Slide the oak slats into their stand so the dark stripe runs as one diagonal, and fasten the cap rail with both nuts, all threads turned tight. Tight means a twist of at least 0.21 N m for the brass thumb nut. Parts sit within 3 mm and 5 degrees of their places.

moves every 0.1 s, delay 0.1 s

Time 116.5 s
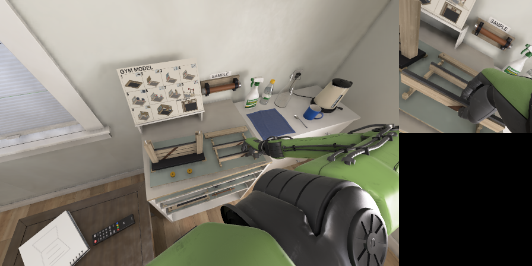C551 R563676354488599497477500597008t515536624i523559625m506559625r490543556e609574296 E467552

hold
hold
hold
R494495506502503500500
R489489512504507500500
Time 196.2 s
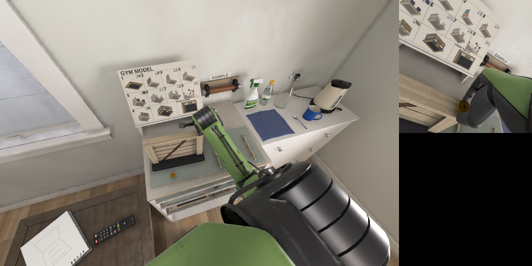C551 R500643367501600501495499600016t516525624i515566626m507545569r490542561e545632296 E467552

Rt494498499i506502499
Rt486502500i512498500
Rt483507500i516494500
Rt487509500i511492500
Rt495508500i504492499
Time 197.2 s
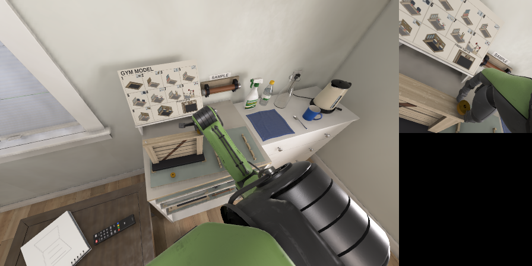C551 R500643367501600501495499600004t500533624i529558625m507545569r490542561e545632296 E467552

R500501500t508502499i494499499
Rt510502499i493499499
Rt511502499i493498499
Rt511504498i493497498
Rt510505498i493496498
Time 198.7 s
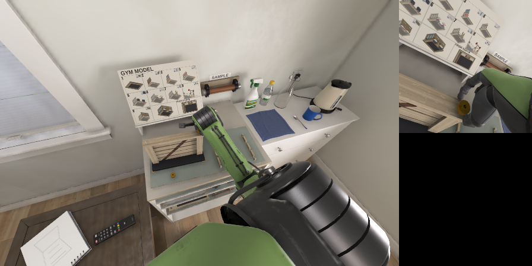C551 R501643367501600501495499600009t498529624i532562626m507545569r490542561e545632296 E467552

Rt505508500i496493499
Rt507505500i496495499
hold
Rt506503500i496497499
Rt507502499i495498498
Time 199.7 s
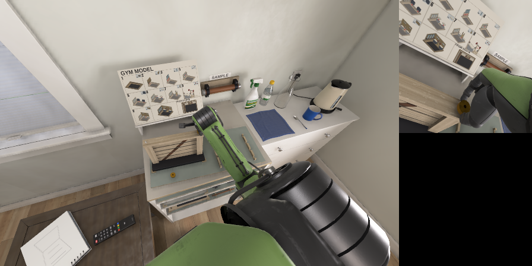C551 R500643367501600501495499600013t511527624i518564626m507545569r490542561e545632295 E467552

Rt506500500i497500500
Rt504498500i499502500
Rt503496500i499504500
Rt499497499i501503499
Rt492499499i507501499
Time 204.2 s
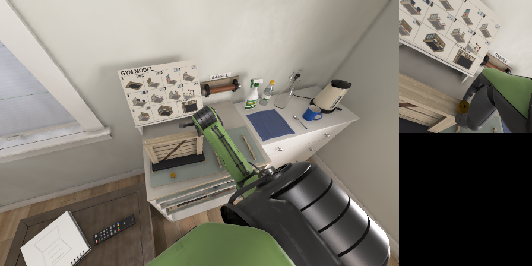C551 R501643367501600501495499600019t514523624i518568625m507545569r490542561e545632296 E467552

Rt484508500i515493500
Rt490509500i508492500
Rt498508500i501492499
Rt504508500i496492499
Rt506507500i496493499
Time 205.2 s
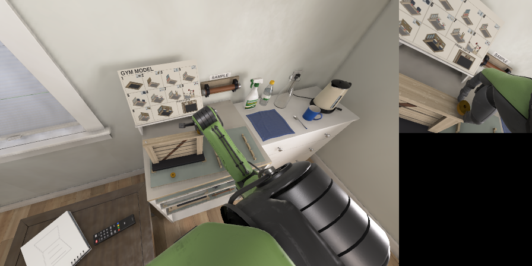C551 R501643367501600501495499600008t503530624i526561625m507545569r490542561e545632295 E467552

Rt511503499i492498499
Rt511504499i493497499
Rt510505499i495495499
Ri497494499
Rt504499500i498501500
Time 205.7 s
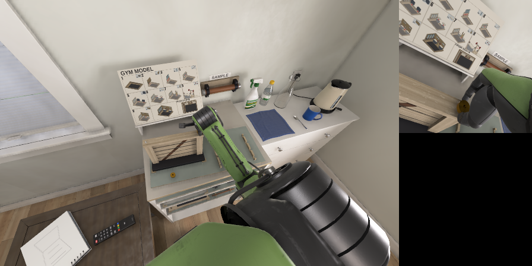C551 R500643367501600501495499600013t514527624i516565626m507545569r490542561e545632295 E467552

Rt503496499i499504499
Rt501496499
Rt494498500i506502500
Rt486502500i512498500
Rt483507500i516494500
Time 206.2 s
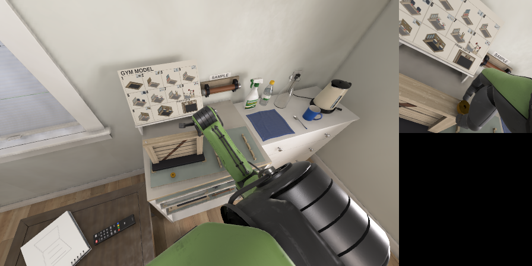C551 R501643367501600501495499600018t510523624i521568626m507545569r490542561e545632296 E467552

Rt488509500i512492500
Rt495508500i504492500
Rt502508500i497492499
Rt506507500i495493499
Rt506505500
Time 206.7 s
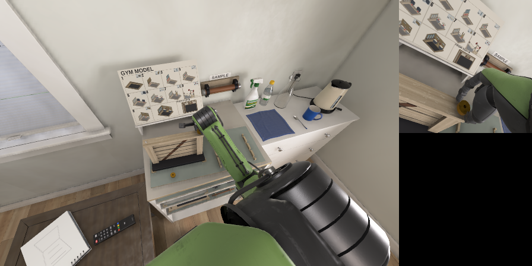C551 R501643367501600501495499600004t500533624i529558626m507545569r490542561e545632296 E467552

Rt506504500i497497499
Rt506503500i496497499
Rt507502499i495498498
Rt508502499i495498498
Rt509503499i495498498
Rt509503499i495497499
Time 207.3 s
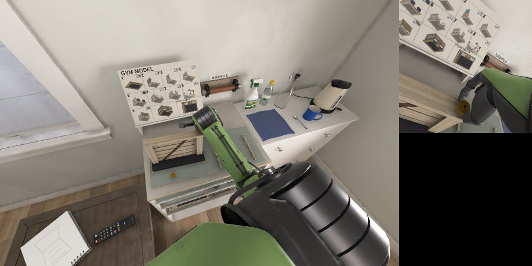C551 R501643367501600501495499600009t504529624i525561625m507545569r490542561e546632295 E467552

Rt509504499i495497499
Ri496496499
Rt503500500i497501500
Rt501497500i499503500
Rt501496500i501504500
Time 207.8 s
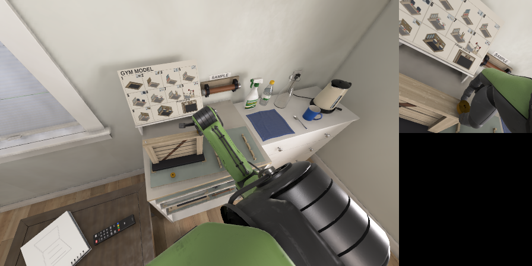C551 R500643367501600501495499600014t510526624i519565626m507545569r490542561e545632295 E467552

Rt498498500i504502500
Rt493501500i508499500
Rt489505500i511495500
Rt489507500i509493500
Rt495507500i504493499
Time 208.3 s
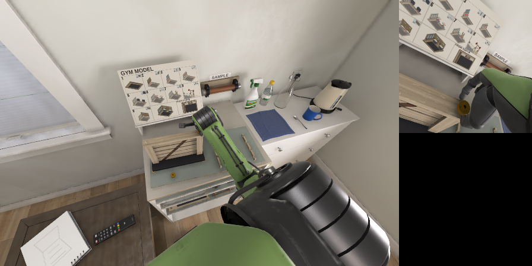C551 R500643367501600501495499600014t502526624i530565626m507545569r490542561e545632295 E467552

Rt501508500i499493499
Rt506508499i496493498
Rt506505500i495495499
hold
Rt505503500
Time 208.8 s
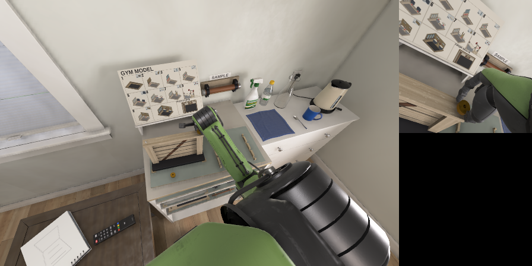C551 R500643367501600501495499600003t500533624i529558625m507545569r490542561e545632296 E467552

hold
Rt506504500i498497499
hold
Rt506503500i497497499
hold
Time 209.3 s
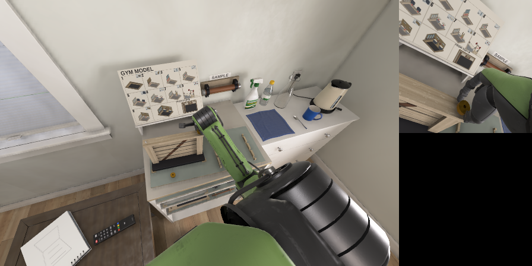C551 R500643367501600501495499600005t501532624i528559626m507545569r490542561e545632296 E467552

Ri497497498
Rt501500500i499501500
Rt500499500i501502500
Rt498497500i503504500
hold
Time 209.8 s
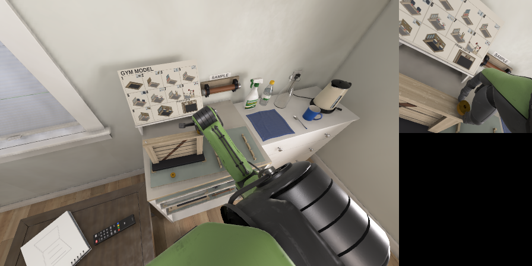C551 R500643367501600501495499600008t502530624i527561626m507545569r490542561e545632296 E467552

Rt497500500i503501500
Ri503498500
Rt497503500i503497500
Rt499503500i501497500
Rt502505499i499496499
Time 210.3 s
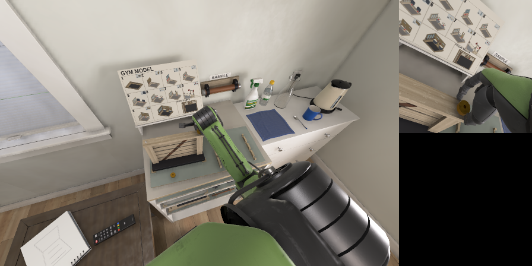C551 R501643367501600501495499600008t498530624i532561626m507545569r490542561e545632296 E467552

Rt505506499i496494499
Rt506506500i495493499
Rt506504500i496496499
hold
hold
hold
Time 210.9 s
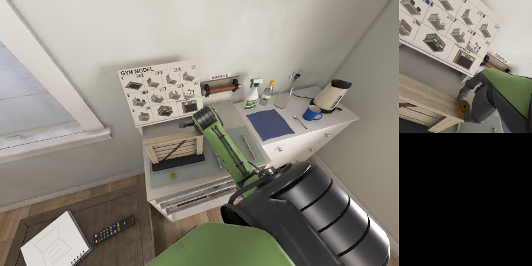C551 R500643367501600501495499600004t500533624i529558625m507545569r490542561e545632295 E467552

hold
Rt505504500
hold
Ri498497499
hold
Rt504504500
Rt500501500i501500500
Rt498498500i504502500
Rt499497500i503504500
Rt504494500i498506500
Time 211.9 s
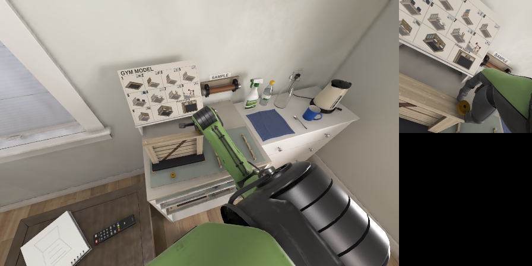C551 R500643367501600501495499600006t499532624i531560625m507545569r490542561e545632295 E467552

Rt510492500i491507500
Rt514493500i486506500
Rt499500500i501500500
Rt500501500i499501500m500500502r500500501
Rt505499500i496502500m500499505r500498504
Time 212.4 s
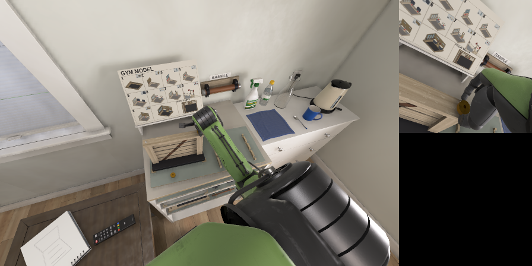C551 R501643367501600501495499600016t507525624i524567626m507545569r490542562e545632295 E467552

Rt509498500
Rt507507500i493499500r500499503
Rt502505500i496497500
Rt501505500i498495500
Rt500499500i500494500
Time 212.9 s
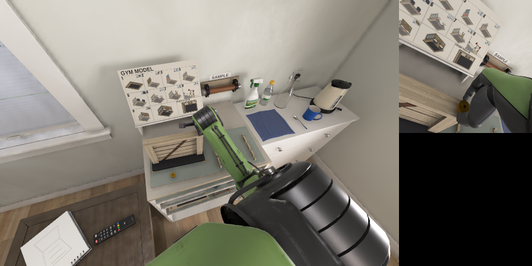C551 R501643367501600501495499600014t515527625i515567626m507544574r490540566e545632296 E467552

Rt500503499i500497499
Rt501506498i501495498m500500498r500500498
Rm500500497r500500497
Rt501507499
Rm500500497r500500497
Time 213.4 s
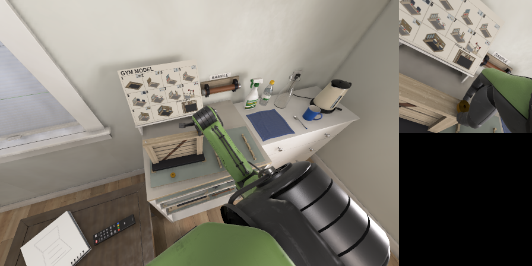C551 R501643367501600501495499600013t515527624i515566625m507544572r490540564e545632296 E467552

Ri500495499m500500497r500501498
hold
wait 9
Rt500503499i500497499m500500501r500500501
Rt500497500i500503500m500500502r500500502
Rt499495500i501505500m500500503r500500503
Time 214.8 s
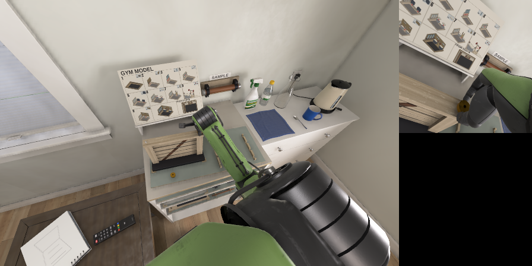C551 R500643367501600501495499600014t515526624i515566625m507544569r490541562e545632296 E467552

Rt495497500i506504500m500500503r500500503
Rt488501500i511499500m500500503
Rt484506500i514494500r500500502
Rt486508500i512492500m500501502
Rt495508500i506492500r500500502
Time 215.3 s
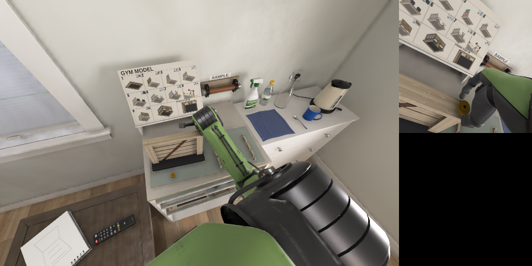C551 R500643367501600501495499600012t498527625i530565625m507544573r490541566e545632296 E467552

Rt502508500i499493499
Rt506508500i495493499m500500501
Rt506505500
hold
Rt506502500i497498499m500500501r500500501
Rt507501500i495499499
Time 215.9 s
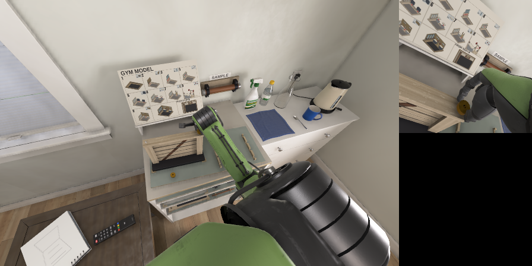C551 R501643367501600501495499600004t500533625i529559625m507544575r490541567e545632296 E467552

Rt509501500i494500499
Rt510501499i493499499
Rt511502499i493498499
Rt511503499i494497499
Rt509505499i495496499
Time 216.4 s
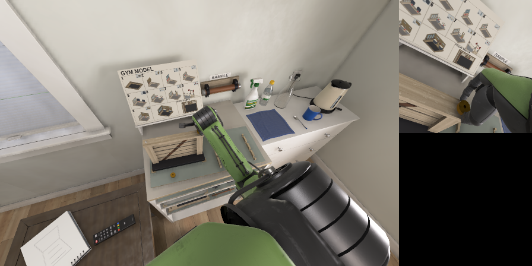C551 R500643367501600501495499600012t508527625i520564626m507544576r490541568e545632295 E467552

Rt505500500i496501500
Rt503497500i498504500
Rt501496499i499505499
Rt498497499i503504499
Rt491500500i509501500
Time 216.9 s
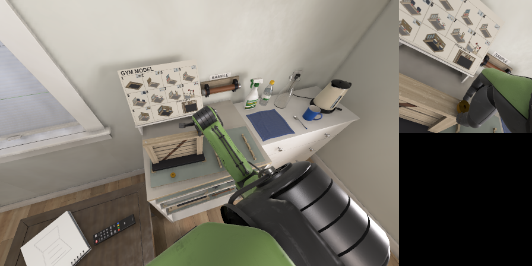C551 R500643367501600501495499600018t514524625i515569625m507544576r490541568e545632296 E467552

Rt485504500i514496500
Rt485508500i514492500
Rt491509500i508492500
Rt499508500i501492500
Rt504508500i496493499
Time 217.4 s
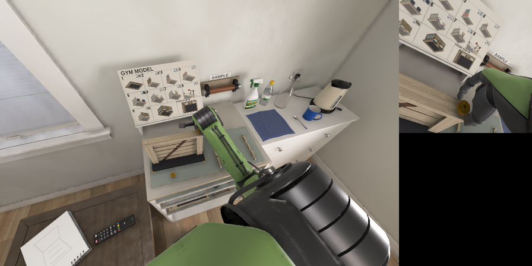C551 R501643367501600501495499600008t497530625i532562625m507544576r490541568e545632296 E467552

Rt506507500i496493499
Rt506504500i497497499
Rt506502500i497498499
Rt507501500i496499499
Rt508501500i494499499
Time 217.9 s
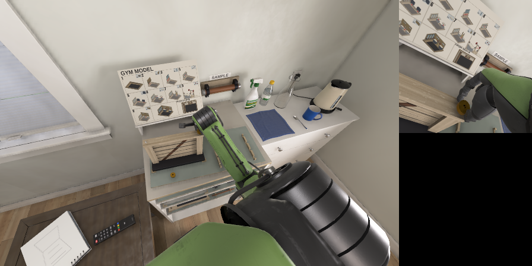C551 R501643367501600501495499600004t500533625i528559625m507544576r490541568e545632295 E467552

Rt510501499i494500499
Rt511502499i493499499
Rt510503499i493498499
Rt510504499i494497499
hold
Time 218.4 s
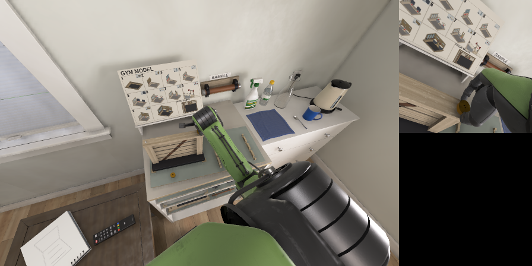C551 R500643367501600501495499600012t509527625i518565626m507544576r490541568e545632295 E467552

Rt504498500i497503500
Rt502495500i499505500
Rt500496500i501505500
Rt494498500i507502500
Rt487503500i512498500
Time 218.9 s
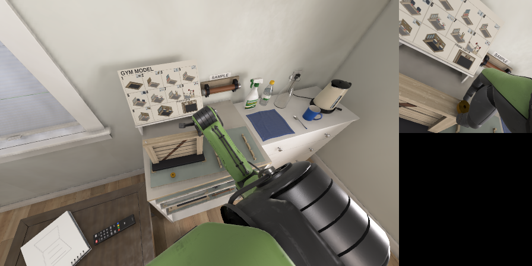C551 R501643367501600501495499600019t514523625i516570626m507544576r490541568e545632296 E467552

Rt485507500i515493500
Rt489509500i511492500
Rt496508499i504492499
Rt503508500i498493499
Rt505507500i495493499
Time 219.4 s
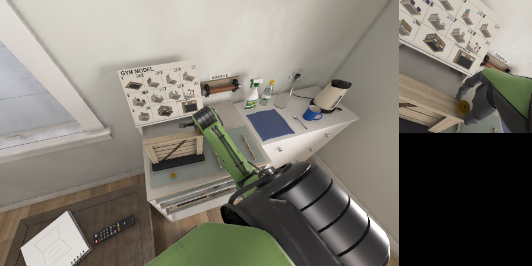C551 R501643367501600501495499600006t498532625i532561625m507544576r490541568e545632296 E467552

Rt506504500i496496499
Ri497498499
Rt506502500i496499499
Rt508501499i495499499
Rt509501499i494500499
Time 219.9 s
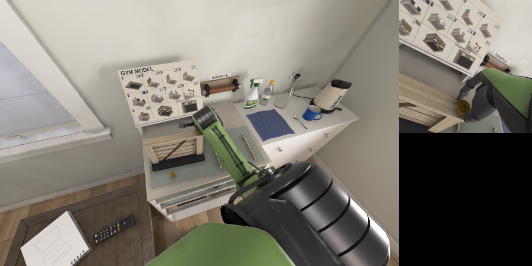C551 R501643367501600501495499600005t501532625i527560625m507544576r490541568e545632295 E467552

Rt510502499i493499499
Rt510503499i493498499
Rt510504499i494497499
Rt508505499i495496499
Rt505499500i497502500
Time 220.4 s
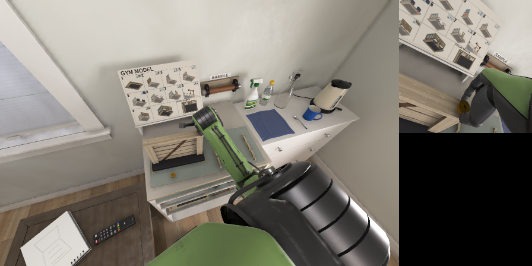C551 R500643367501600501495499600013t511527625i517565625m507544576r490541568e545632295 E467552

Rt503496500i499504500
Rt501496500i500505500
Rt496497500i504503500
Rt489501500i510500500
Rt485505500i515495500
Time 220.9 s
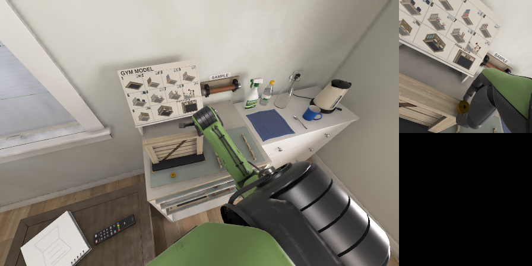C551 R501643367501600501495499600019t512523625i517570626m507544576r490541568e546632296 E467552

Rt486508500i514493500
Rt493508500i507492500
Rt500508500i499492499
Rt505508500i495492499
Rt506506500
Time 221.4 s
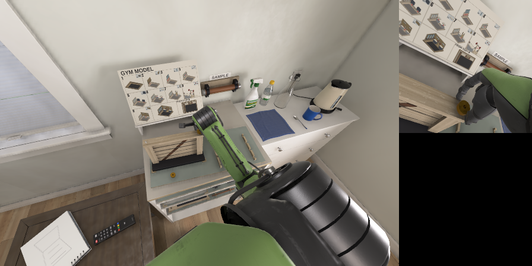C551 R501643367501600501495499600005t498532625i531559625m507544576r490541568e545632296 E467552

Rt506504500i497497499
Rt506503500i496498499
Rt507502499i495499498
Rt509501499i494499498
Rt510502499i494499499
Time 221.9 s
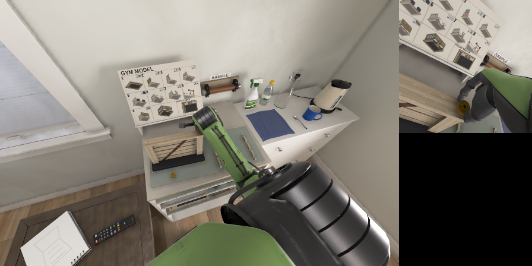C551 R501643367501600501495499600007t502531625i526561625m507544576r490541568e546632295 E467552

Rt510502499i493499499
Rt510503499i493498499
Rt509504499i494497499
Rt505500500i496501500
Rt503498500i498503500
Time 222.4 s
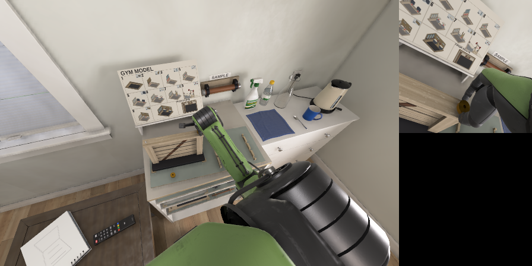C551 R501643367501600501495499600013t512527625i516565625m507544576r490541568e545632295 E467552

Rt502496500i500505500
Rt499496500i502504500
Rt493499500i508501500
Rt486503500i513496500
Rt485508500i515493500
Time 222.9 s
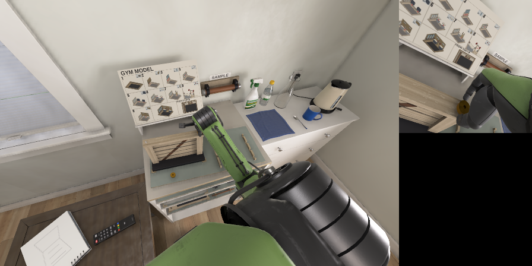C551 R501643367501600501495499600019t510523625i520569625m507544576r490541568e545632295 E467552

Rt490509500i510492500
Rt498508499i503493499
Rt504508500i497493499
Rt506507500i495493499
Rt505504500i496496499
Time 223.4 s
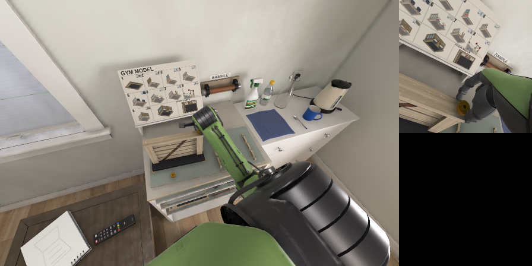C551 R501643367501600501495499600004t499533625i530559625m507544576r490541568e545632296 E467552

Rt505503500i496498499
Rt507502500i496499499
Rt508501499i495499499
Rt510501499i494499499
Rt510502499i493499499
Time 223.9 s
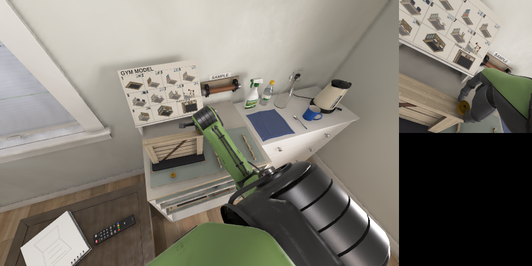C551 R501643367501600501495499600007t502531625i526562625m507544576r490541568e545632295 E467552

Rt511503499i493498499
Rt510504499i494497499
Ri496496499
Rt504499500i497502500
R500500500t502496500i498505500
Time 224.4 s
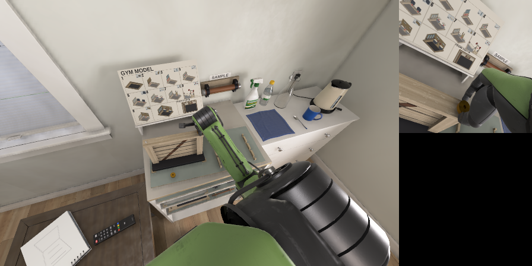C551 R500643367501600501495499600013t513527625i516565626m507544576r490541568e545632295 E467552

Rt501496500i500505500
Rt495497500i505503500
Rt489501500i512498500
Rt484506500i515494500
Rt487508500i513492500
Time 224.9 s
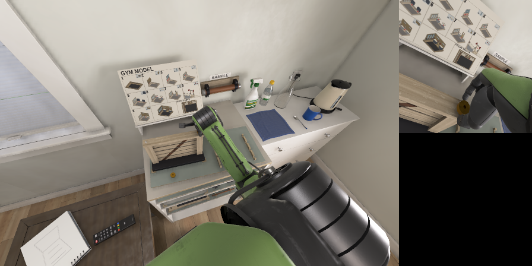C551 R500643367501600501495499600018t506523625i524569626m507544576r490541568e545632295 E467552

Rt494509499i505492499
Rt502509500i499493499
Rt506508500i495493499
Rt506505500
Rt506503500i497497499
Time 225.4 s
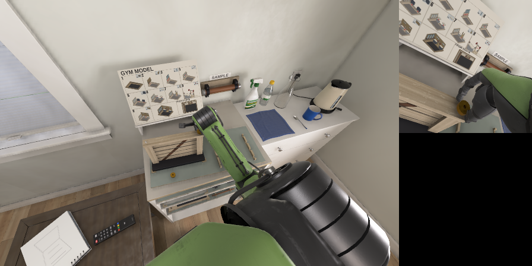C551 R500643367501600501495499600003t499534625i529558625m507544576r490541568e545632296 E467552

Rt506502500i496498499
Rt507501500i495499499
Rt509501499i494500499
Rt510502499i493500499
Rt511502499i493499499
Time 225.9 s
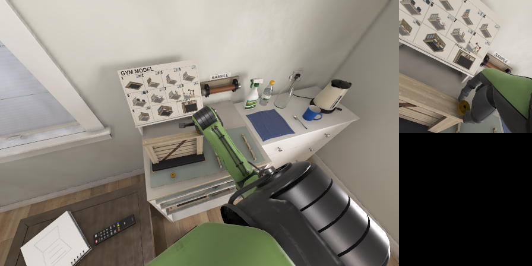C551 R500643367501600501495499600008t503530625i524562625m507544576r490541568e545632295 E467552

Rt511503499i494498499
Ri495497499
Rt506500500i496502500
Rt505497500i498504500
Rt504496500i499505500
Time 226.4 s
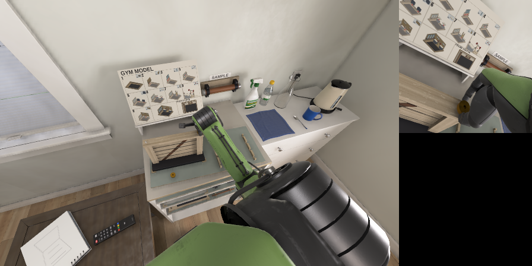C551 R500643367501600501495499600014t512526625i515566626m507544576r490541568e545632295 E467552

Rt499497500i503504500
Rt491500500i509501500
Rt485504500i514496500
Rt484508500i514492500
Rt491508500i508492500
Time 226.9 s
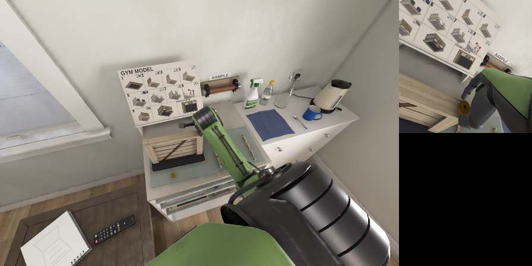C551 R500643367501600501495499600016t503525625i527568626m507544576r490541568e545632295 E467552

Rt499508500i501492499
Rt505508500i496493499
Rt506507500i496493499
Rt506504500i497497499
Rt506503500i497498499
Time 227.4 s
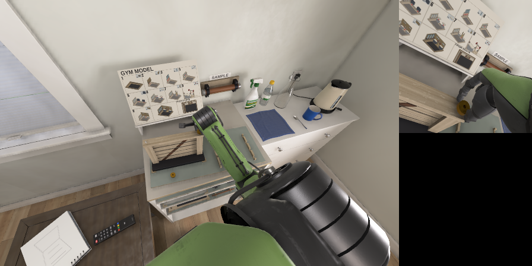C551 R500643367501600501495499600003t500534625i529558625m507544576r490541568e545632296 E467552

Rt507502500i496499499
Rt508501499i494500499
Rt510501499i493500499
Rt512501499i493500499
Rt512502500i493498499
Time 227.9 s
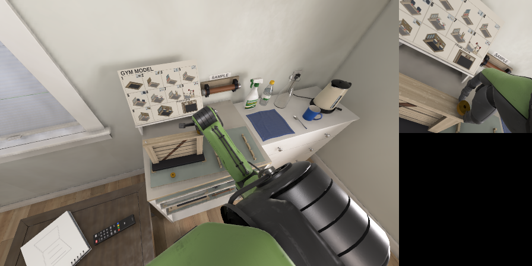C551 R500643367501600501495499600008t503530624i523562625m507544576r490541568e545632295 E467552

Rt512503500i494497499
R500500500500500500500
R500500500t506503499i498498499
Rt503499500i499502500
Rt502495500i499505500
